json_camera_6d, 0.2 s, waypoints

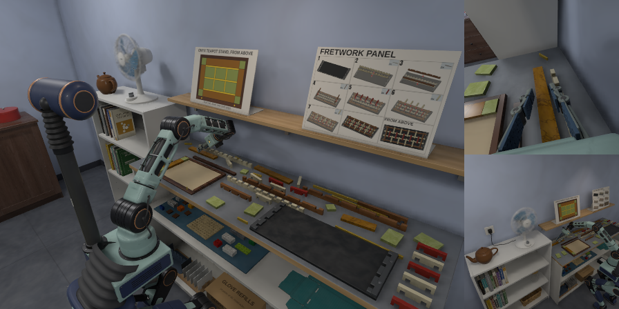R -166 -40 1620, -52 32 79, 68 -40 61, 40. Base. Camera 694, -4 -90 -43
{"arm": {"position": [-0.166, -0.040, 1.620], "rotation": [-0.514, -0.857, 0.004, 0.678, -0.404, 0.614], "gripper": 0.040}, "base": [0.000, 0.000, 0.000]}

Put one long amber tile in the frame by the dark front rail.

{"arm": {"position": [-0.166, -0.030, 1.625], "rotation": [-0.480, -0.877, 0.034, 0.683, -0.348, 0.642], "gripper": 0.040}, "base": [0.000, 0.000, 0.000]}
